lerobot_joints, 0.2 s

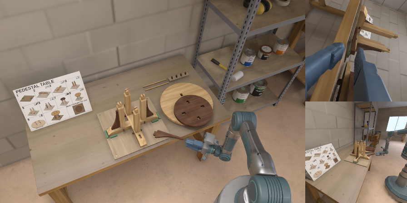R joints 29 98 87 -73 -91 85, 566 -27 767, 73 69 0, 0 0 100, 26. Torso joints 315. Base. Camera -60 577 2247, 54 -29 -79, -45 -89 2
{"j1.pos": 29.1, "j2.pos": 98.0, "j3.pos": 86.7, "j4.pos": -72.7, "j5.pos": -91.5, "j6.pos": 85.1, "grip.pos": 29, "t1.pos": 314.8, "forward.pos": 0.0, "left.pos": 0.0, "turn_left.pos": 0.0}

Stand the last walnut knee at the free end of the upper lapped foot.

{"j1.pos": 28.3, "j2.pos": 97.6, "j3.pos": 87.1, "j4.pos": -71.6, "j5.pos": -91.2, "j6.pos": 85.0, "grip.pos": 29, "t1.pos": 314.8, "forward.pos": 0.0, "left.pos": 0.0, "turn_left.pos": 0.0}
